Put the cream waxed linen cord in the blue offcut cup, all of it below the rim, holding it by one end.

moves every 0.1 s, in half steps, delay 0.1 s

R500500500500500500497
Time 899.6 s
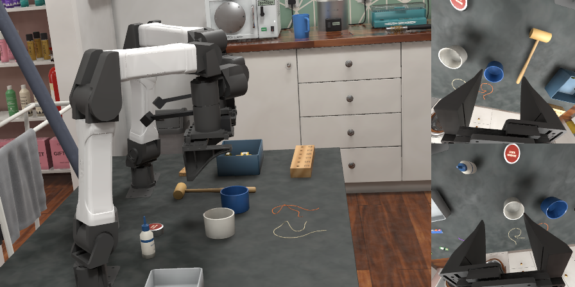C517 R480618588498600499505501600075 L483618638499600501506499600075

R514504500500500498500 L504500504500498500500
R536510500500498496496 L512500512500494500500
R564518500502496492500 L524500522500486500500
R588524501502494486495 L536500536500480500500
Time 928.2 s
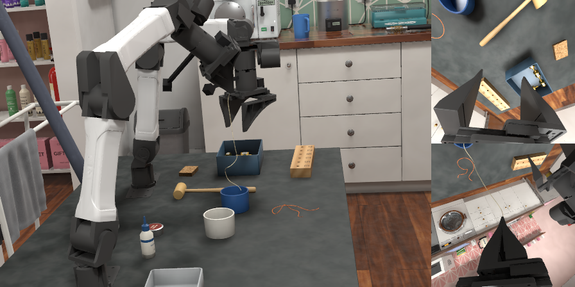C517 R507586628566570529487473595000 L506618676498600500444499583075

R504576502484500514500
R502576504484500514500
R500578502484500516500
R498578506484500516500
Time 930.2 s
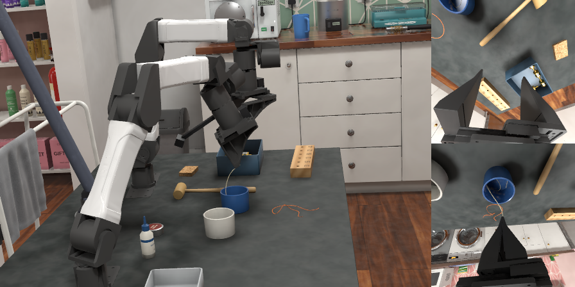C517 R506630630543590501490503599000 L506618676498600500444499583075

hold
R500522502
R502536502
R502552500
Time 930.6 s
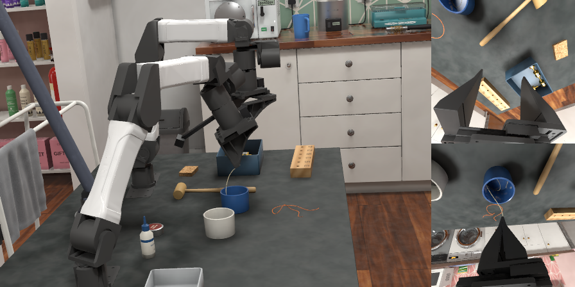C517 R506631631543590502490503599000 L506618676498600500444499583075

R502556498
R500554498
R498546498
R496544496
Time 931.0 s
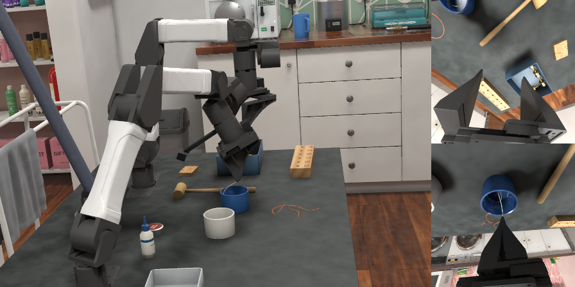C517 R506640631542591501490504599000 L506618676498600500444499583075

R494542494
R494532496
R496520498
R498510500
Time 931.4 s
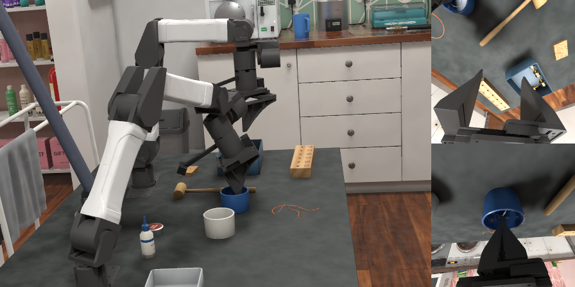C517 R505648630542591500490504599000 L506618676498600500444499583075

hold
hold
R500496502
R500494502502500500513
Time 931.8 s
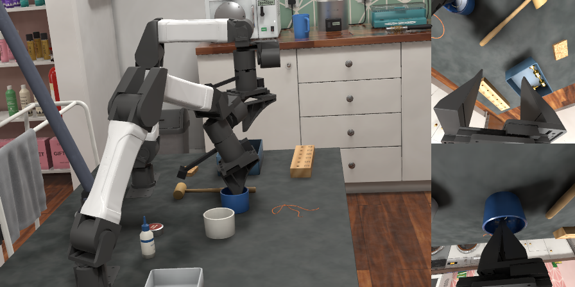C517 R505650630542591500490504599000 L506618676498600500444499583075

hold
R498494504
hold
R500490502
R496472500
R492448500502500500508
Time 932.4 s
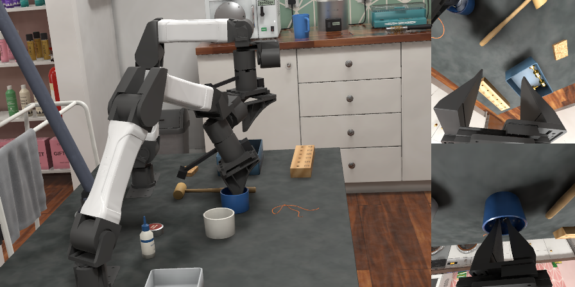C517 R505650630542591500490504599013 L506618676498600500444499583075

R488420502
R484400502506500498528
R480388498
R478388492504500498510
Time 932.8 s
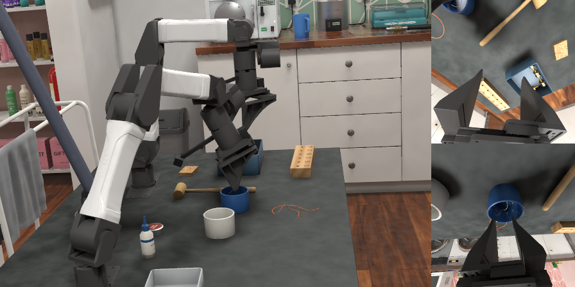C517 R503639629541591499490505599042 L506618676498600500444499583075

R478406492
R482432492
R488458494
hold
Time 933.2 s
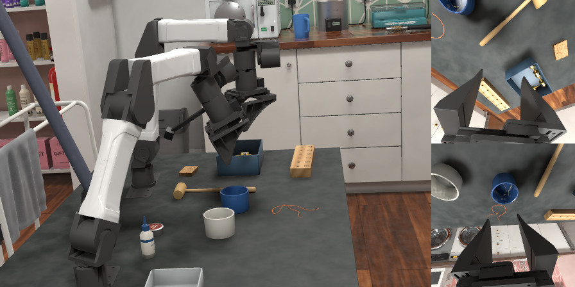C517 R499623627541591500490505599052 L506618676498600500444499583075

hold
R498482502504502496500
hold
R500484502
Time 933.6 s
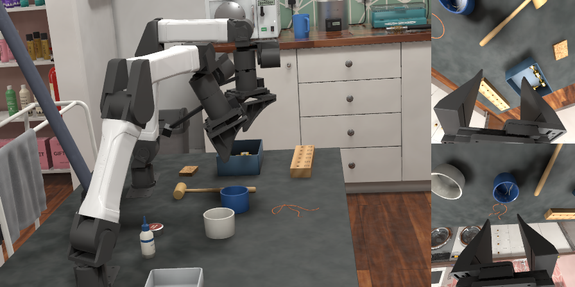C517 R499622627541591500490505599052 L506618676498600500444499583075

hold
hold
hold
hold
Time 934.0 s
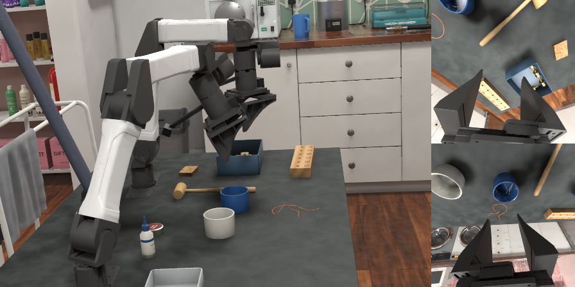C517 R499622627541591500490505599052 L506618676498600500444499583075

hold
hold
hold
hold
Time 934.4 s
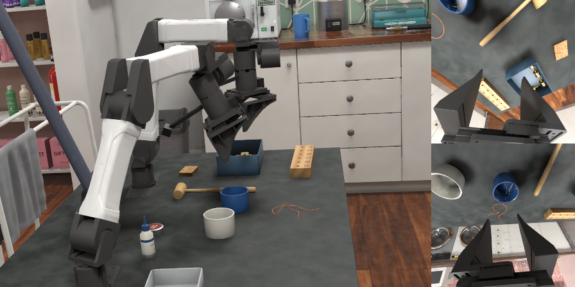C517 R499622627541591500490505599052 L506618676498600500444499583075

done
